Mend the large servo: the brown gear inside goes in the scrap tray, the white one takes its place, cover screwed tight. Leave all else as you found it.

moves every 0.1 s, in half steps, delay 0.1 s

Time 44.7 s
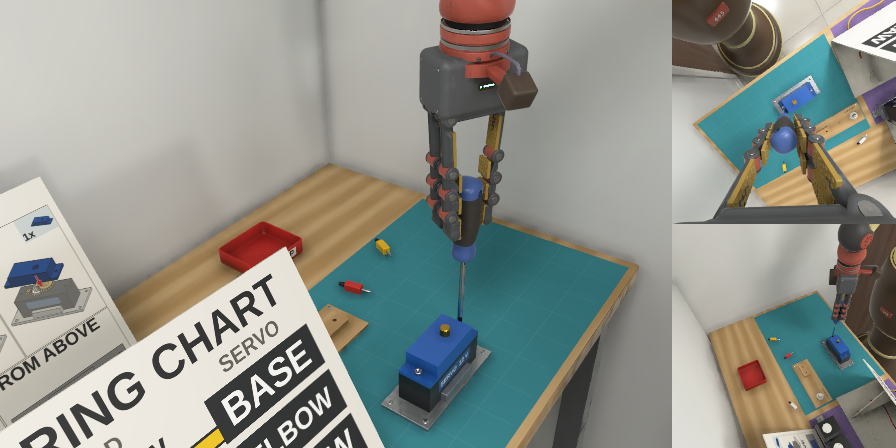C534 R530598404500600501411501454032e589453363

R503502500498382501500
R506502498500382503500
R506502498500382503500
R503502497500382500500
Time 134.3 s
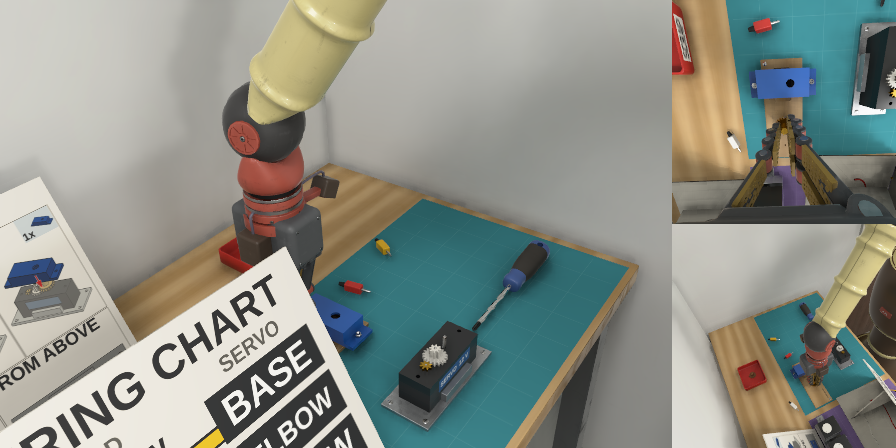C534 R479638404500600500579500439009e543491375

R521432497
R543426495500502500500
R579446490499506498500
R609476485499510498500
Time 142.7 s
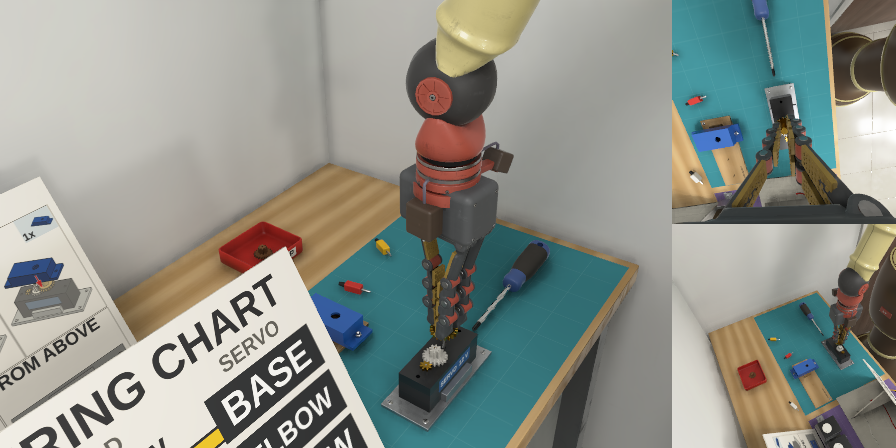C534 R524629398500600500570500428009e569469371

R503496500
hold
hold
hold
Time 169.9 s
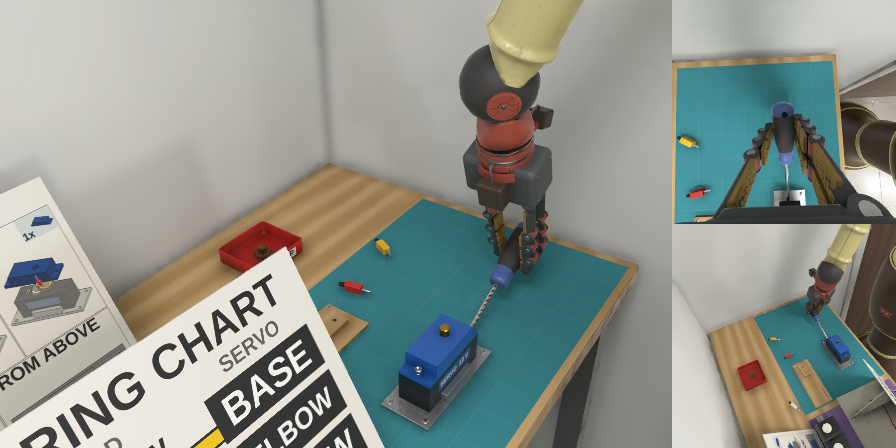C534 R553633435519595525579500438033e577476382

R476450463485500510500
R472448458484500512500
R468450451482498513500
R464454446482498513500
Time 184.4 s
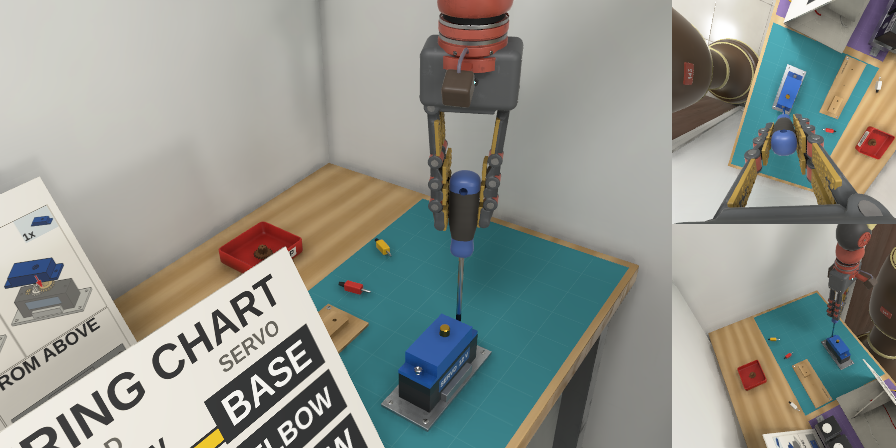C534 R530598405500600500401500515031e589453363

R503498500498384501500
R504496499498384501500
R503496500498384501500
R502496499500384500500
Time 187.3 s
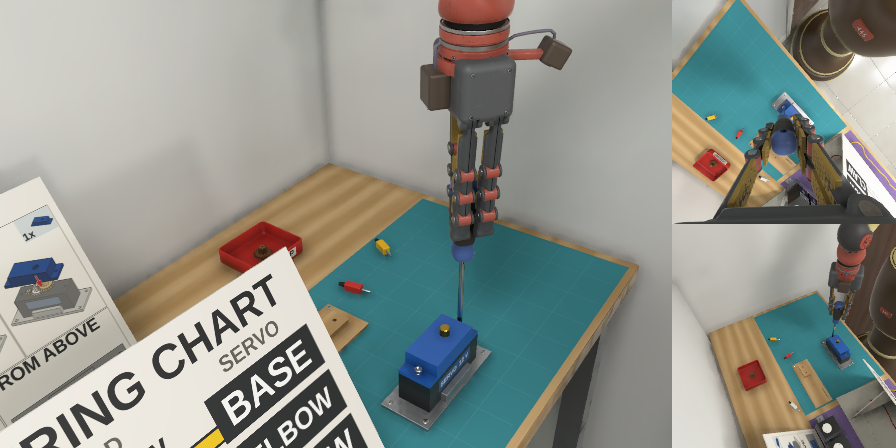C534 R530599404501600501509500400031e589454363

R503502503500618503500
R501502502501618502500
R503502503501616502500
R503502503501616502500
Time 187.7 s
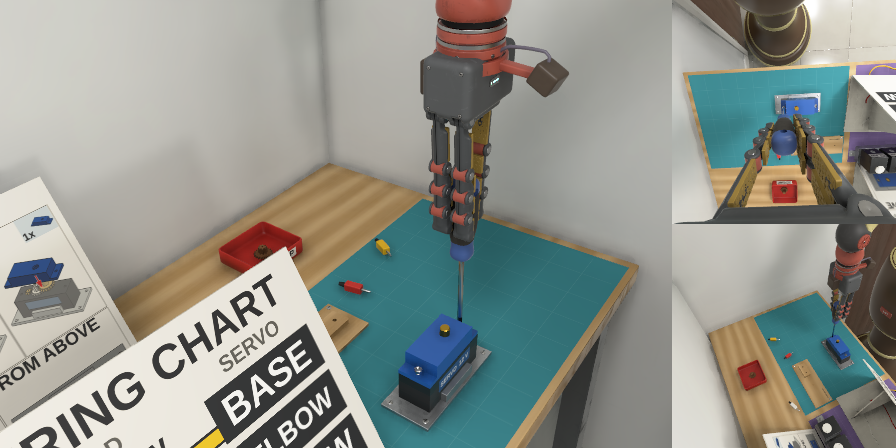C534 R530599405501600500429501429031e588454363

R503502503501618502500
R501502502503618500500
R503502500503618500500
R504502499504616502500
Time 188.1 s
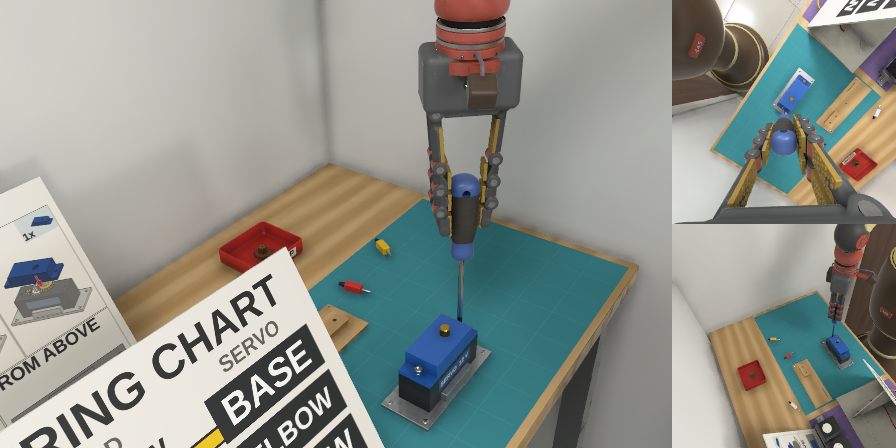C534 R530599405501600499400501508031e588454364

R504502499504616502500
R505502503501618502500
R505502503501618502500
R504502499503618500500
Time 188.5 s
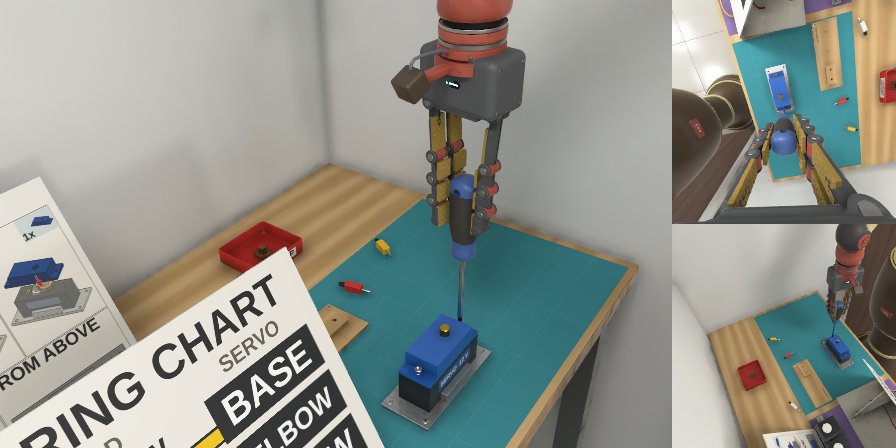C534 R530599405500600499442501582031e588454364

R504500499503608500500
R504496499503568500500
R503492503500518500500
R501490502500456500500
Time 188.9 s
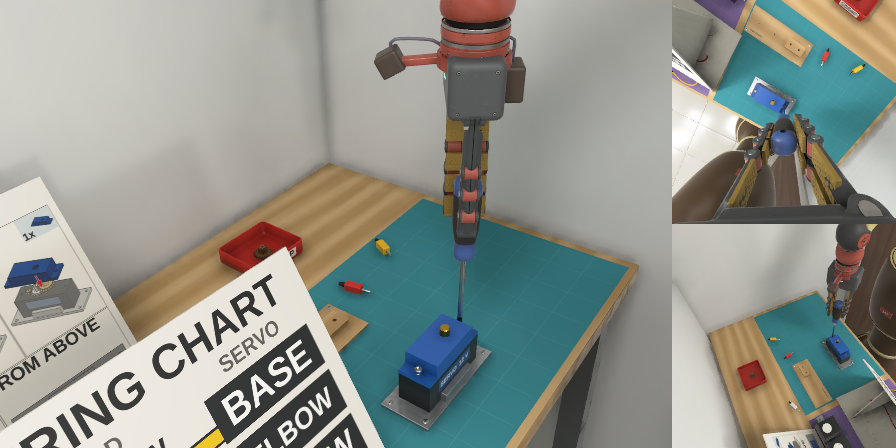C534 R530599405500600500511500599031e589454363

R503492500501408502500
R503496497501388502500
R503496500498386501500
R503496500498386501500
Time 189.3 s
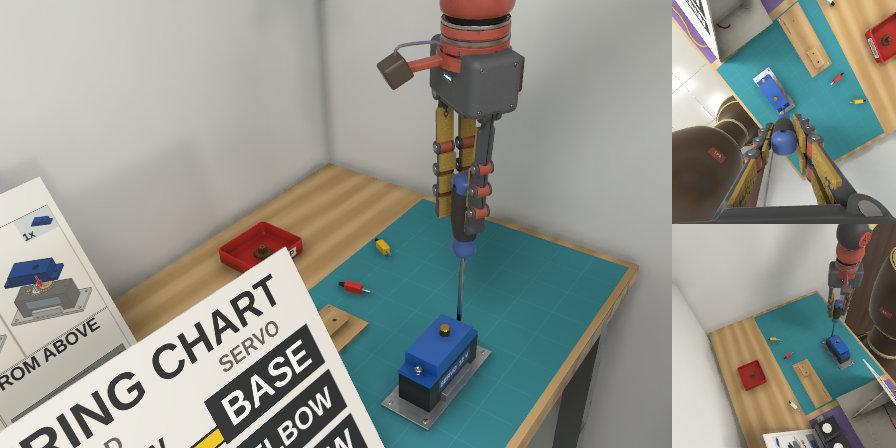C534 R530598405500600501457499590031e590453363

R501498502498384501500
R500498500500384500500
R502496499500384500500
R500496497500384500500
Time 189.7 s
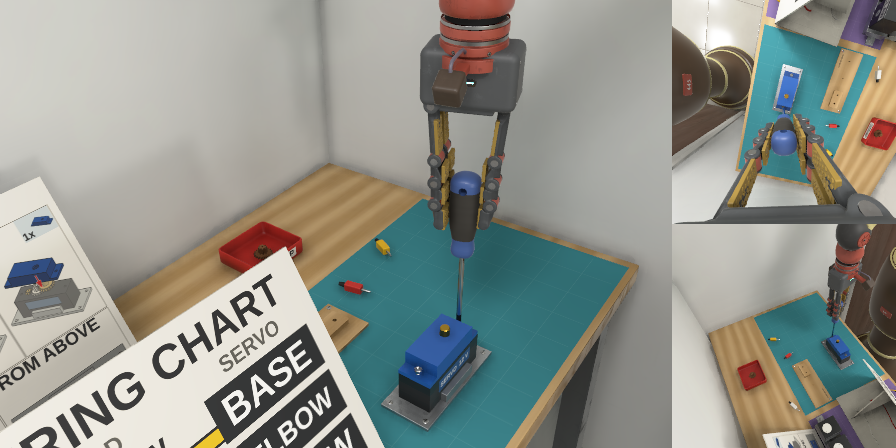C534 R530598405500600500403500525031e589453363

R500496497500384500500
R503498500498384501500
R504498502498386501500
R504496502498386501500
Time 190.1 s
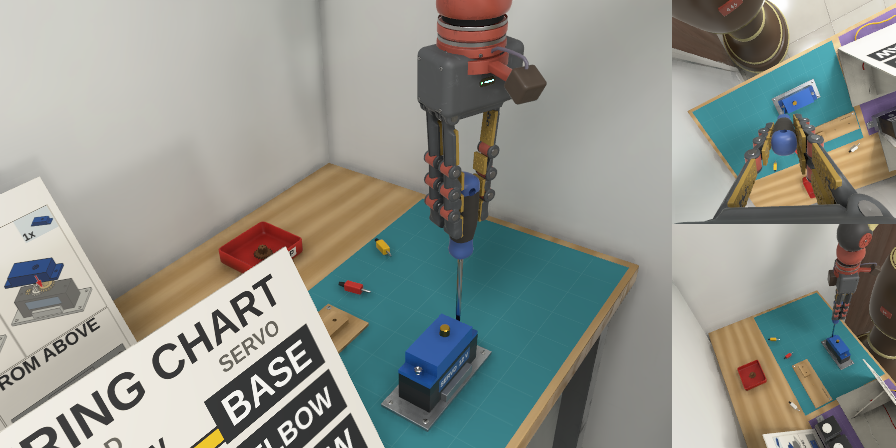C534 R529598405500600500418500442031e589453363

R503496497500384500500
R505496496501384502500
R505498496501384502500
R504496502498384501500
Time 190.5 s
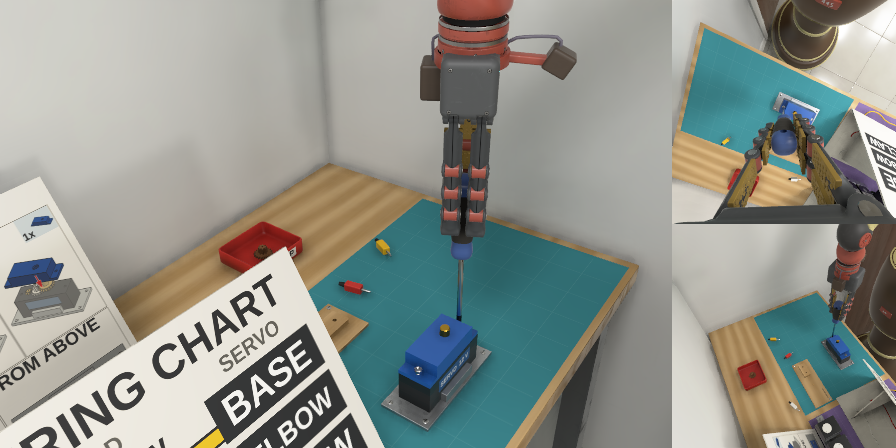C534 R530598405500600500491500400031e589453362

R503496500500384500500
R503496500500384500500
R504498499500384500500
R505496503498384501500
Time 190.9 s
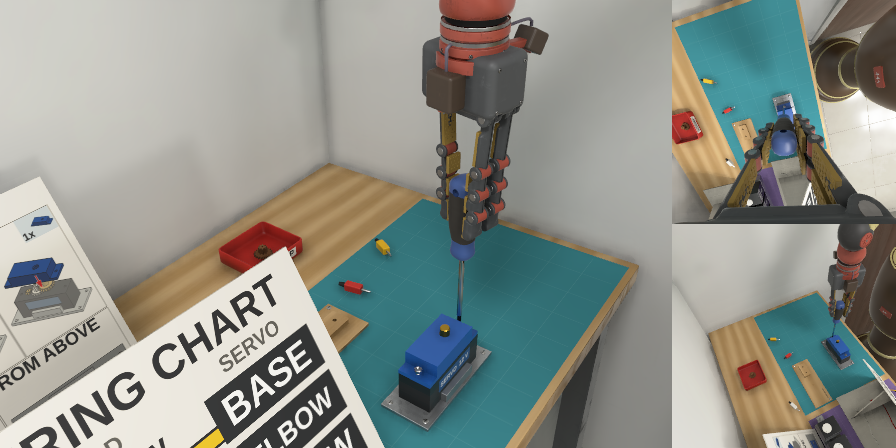C534 R530598404500600500571500429031e590453362

R505498503498392501500
R501502502500432500500
R501506502500484500500
R503504500500544500500
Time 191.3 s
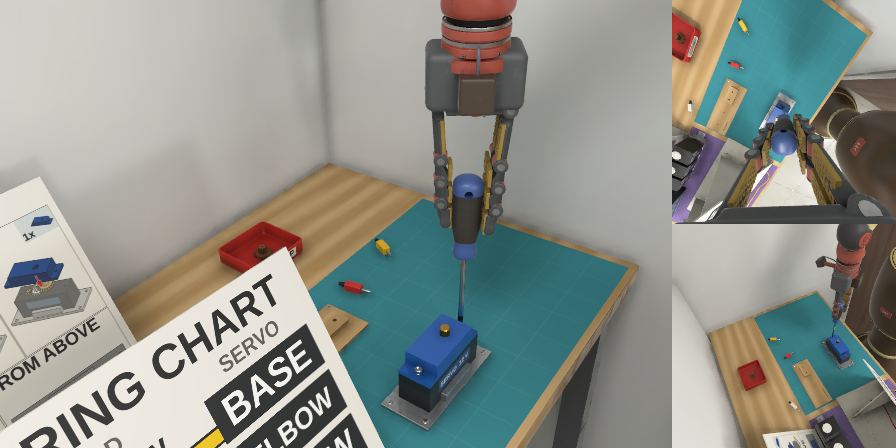C534 R530598405500600500600500494031e589453363

R504502499501592502500
R502502496503614500500
R502502499500618500500
R500502500500618500500
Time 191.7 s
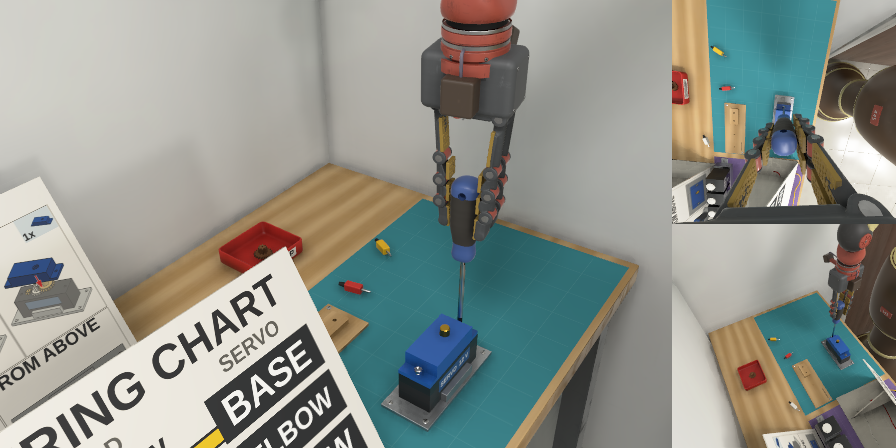C534 R530599405500600501582500443031e589454363

R498502501500618500500
R502502499501618502500
R503502503500618503500
R503502503500618503500
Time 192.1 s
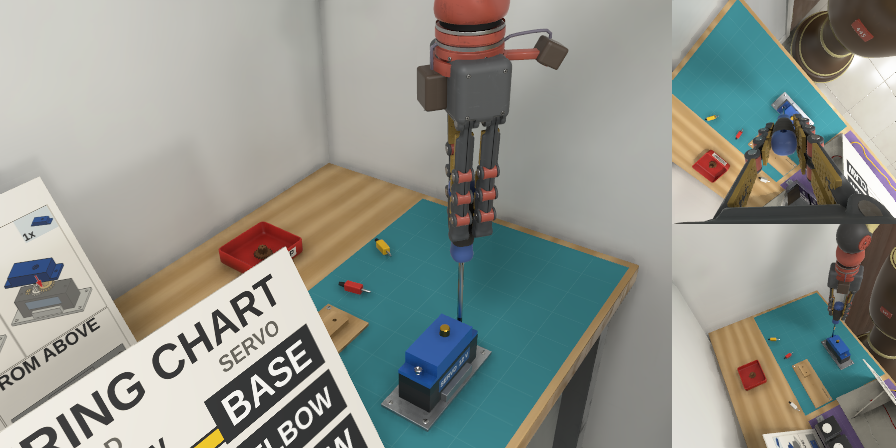C534 R530599405501600500509500400031e588454363

R501502502501618502500
R500502500503618500500
R500502500503618500500
R504502502503618503500
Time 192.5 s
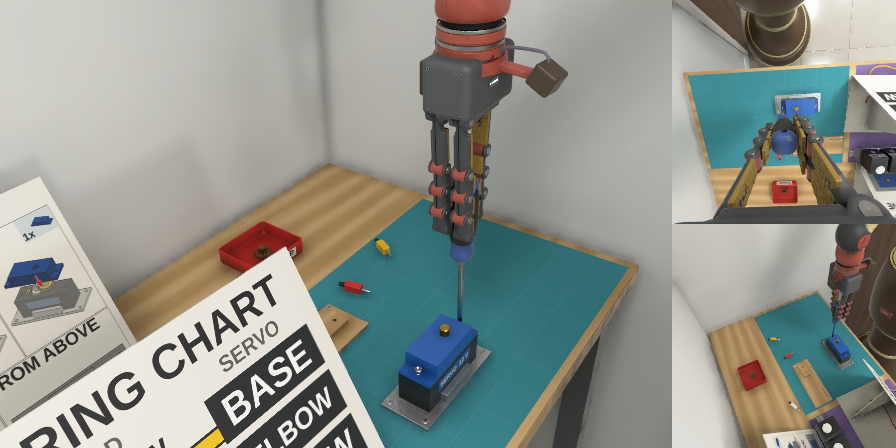C534 R530599405501600500429501429031e588454363

R504502502503618503500
R504502505501618502500
R504502505501618502500
R504502502503618500500
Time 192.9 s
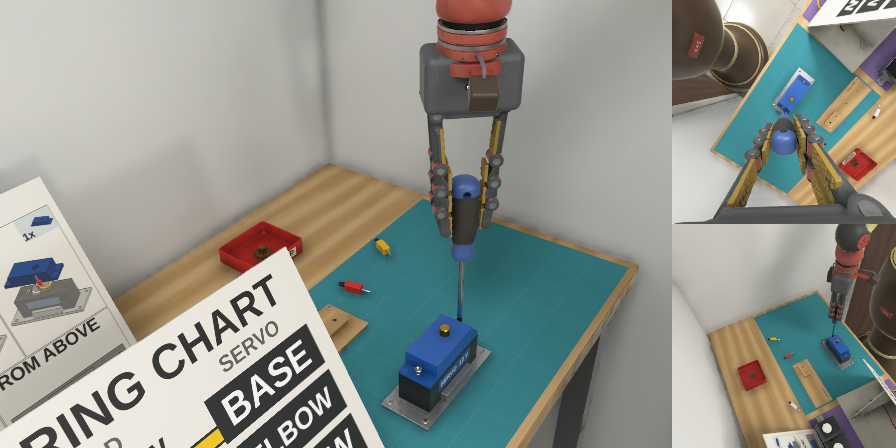C534 R530599405501600499400501508031e588454364

R504502502503618500500
R504502502503618500500
R506502500503618500500
R506502500503618500500
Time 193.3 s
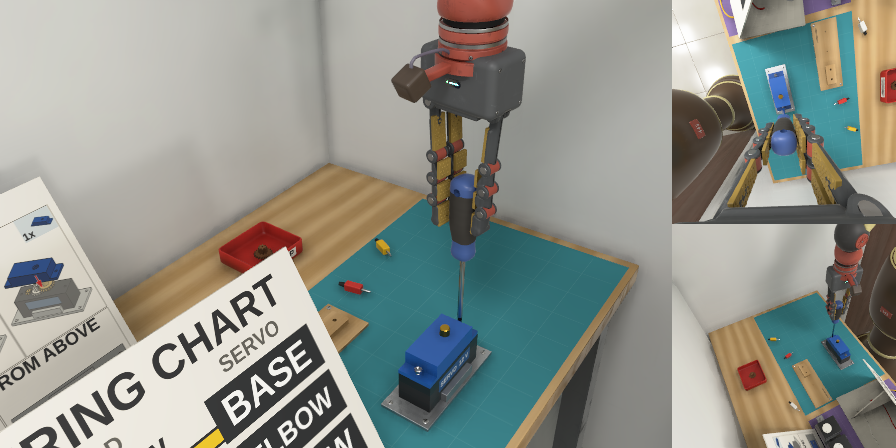C534 R530599405500600499443501582031e588454364

R504502499503610500500
R504502499503568500500
R501502502502526499500
R501502502
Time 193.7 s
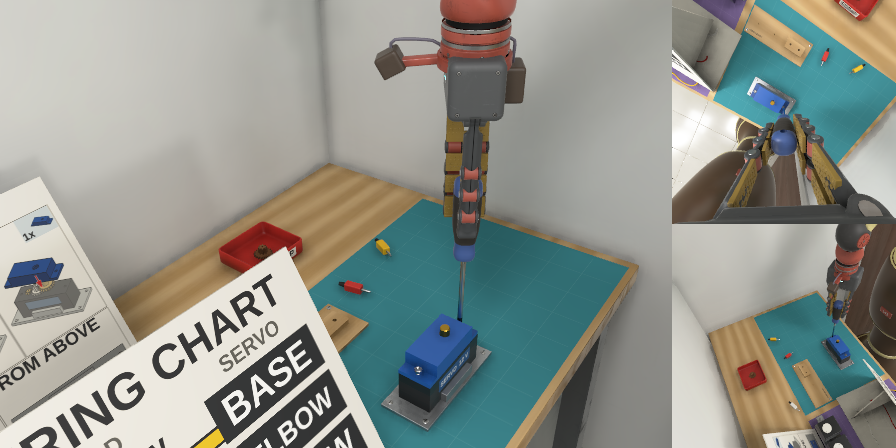C534 R530599405500600500511500599031e589454363

hold
hold
R503496500
R506492500501492502500
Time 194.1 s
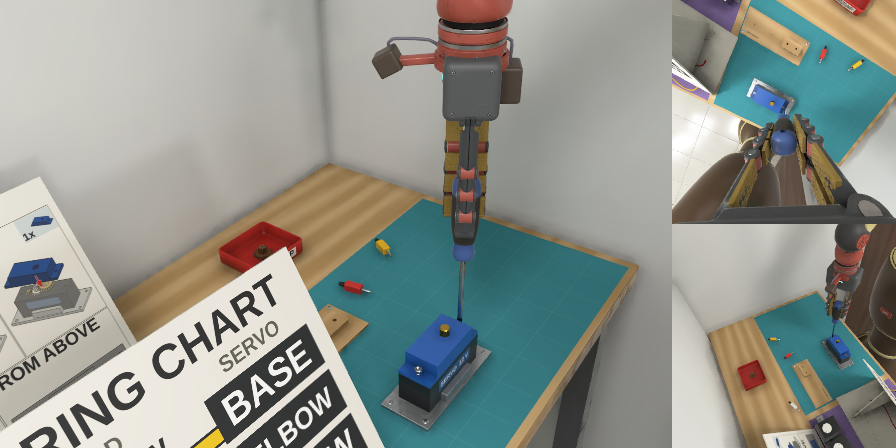C534 R530599405501600499513501599031e588454364

R503490500501452502500
R503492500501410502500
R502496499500388500500
R503496500498384501500
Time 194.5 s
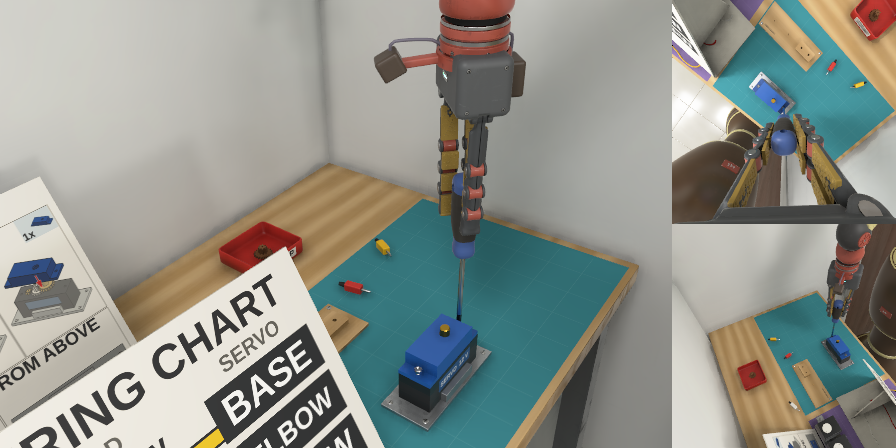C534 R530598405500600500478500598031e589453363

R501496502498384501500
R501496502498384501500
R502498499500384500500
R502498499500384500500
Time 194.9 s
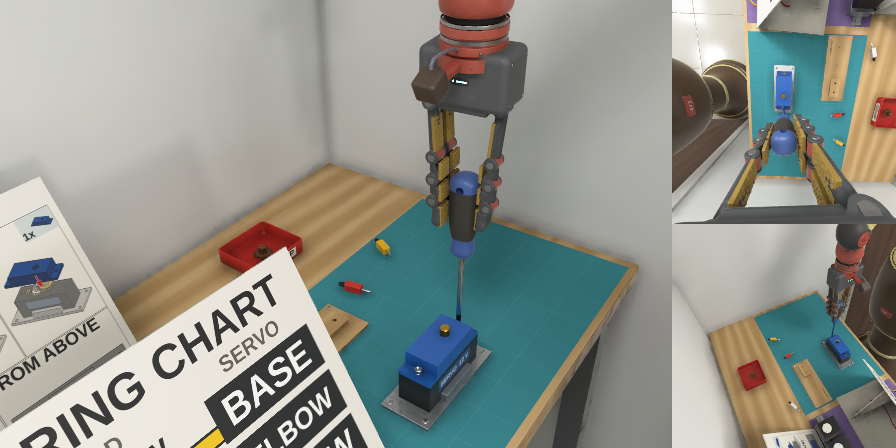C534 R530598405500600500411500546031e589453363

R502496496500384500500
R503496500498386501500
R503496500498384501500
R503498500498384501500
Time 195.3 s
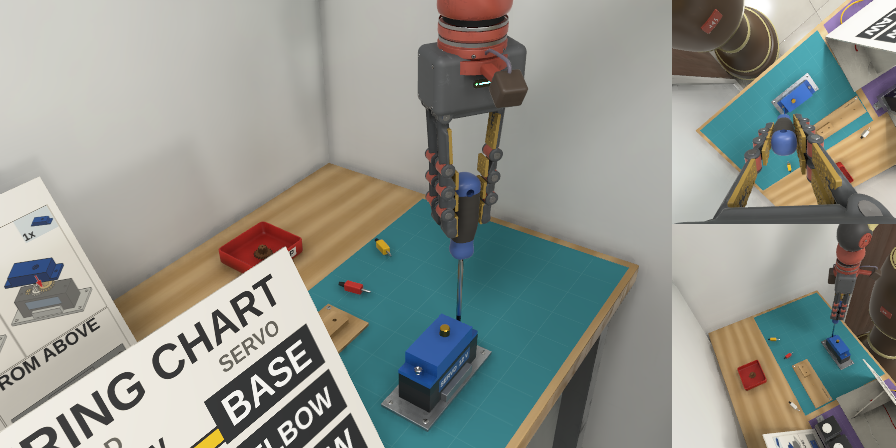C534 R530598405500600500408500462031e589453363

R502496499500384500500
R502496499500384500500
R505496496501384502500
R507498499500384503500
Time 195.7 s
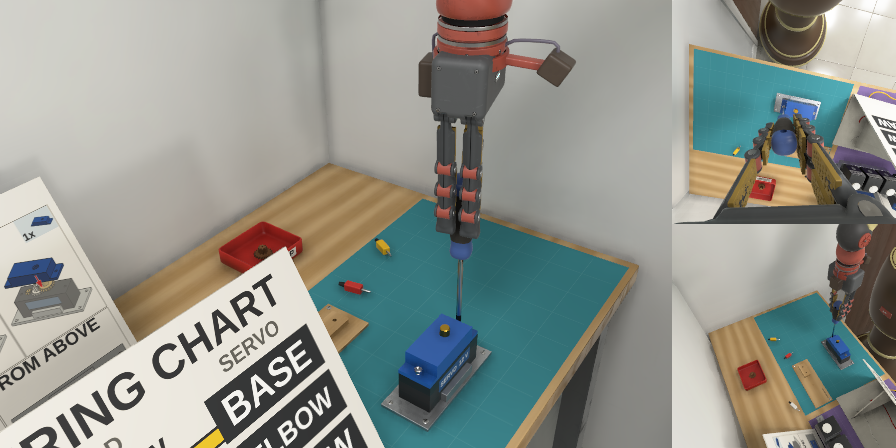C534 R530598405500600500470500405031e589453363

R507496502498384501500
R503496500500384500500
R501496502500384500500
R503498500500384500500
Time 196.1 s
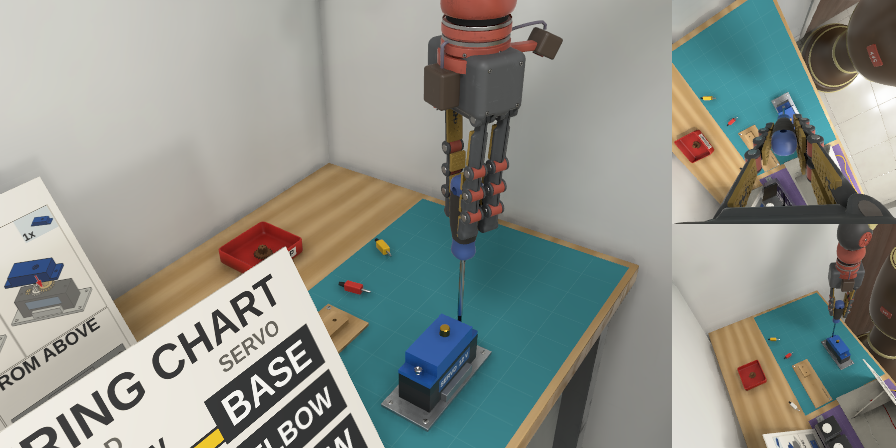C534 R530598405500600500554500416031e590453363

R504496502498384501500
R504498502498392501500
R504502499501434502500
R504506499501484502500
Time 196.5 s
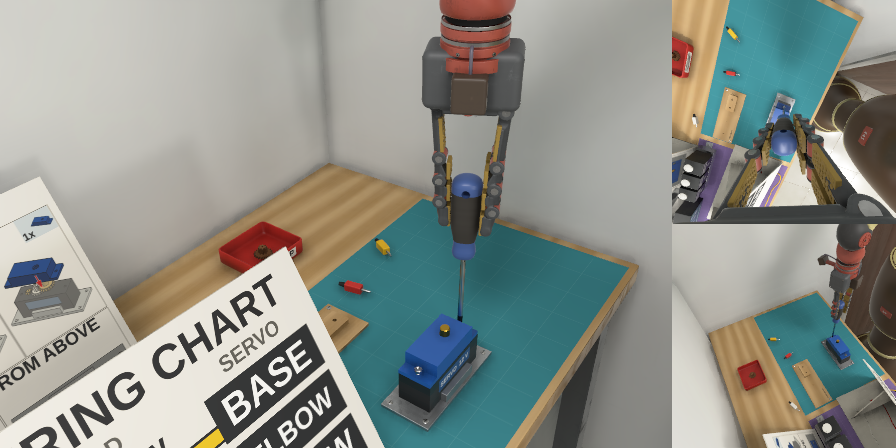C534 R530598405500600500599500485031e589453363

R502504499500544500500
R498502501499592498500
R502502499500614500500
R503502497501618502500
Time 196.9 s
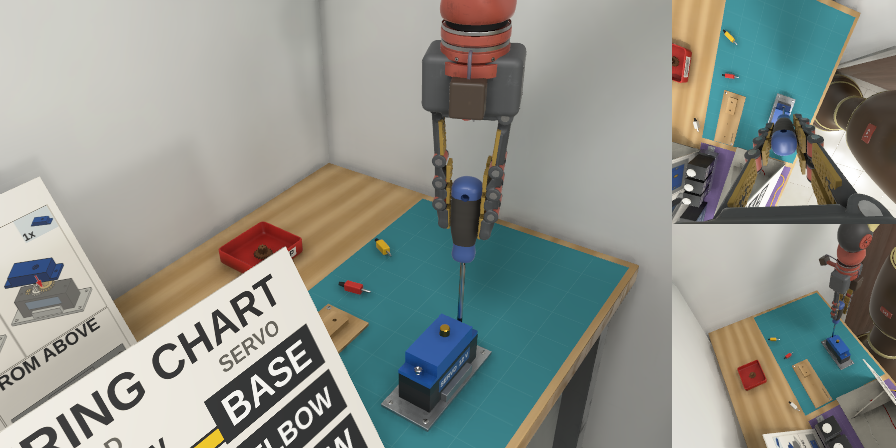C534 R530599405501600500592500462031e589454363

R502502499501618502500
R501502502498618501500
R500502503498618501500
R504502502500618503500
